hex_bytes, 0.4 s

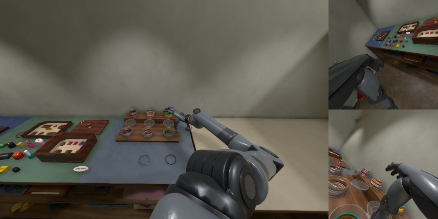R 41 516 650, -59 73 33, -53 -67 53, 96, tips 16 -32 110, 31 125 111, 6 126 112, -20 125 109. L -558 261 -83, 0 100 0, 87 0 -50, 96, tips 17 13 122, 29 -106 123, 6 -107 125, -18 -107 121. Base. Head -60 33. Camera 643, 0 55 84, 100 0 0

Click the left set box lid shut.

8C786F8EF78580A7F2000800800800800800800800800800800800800800800800800800800000800800800800800800800800800800800800800800800800800
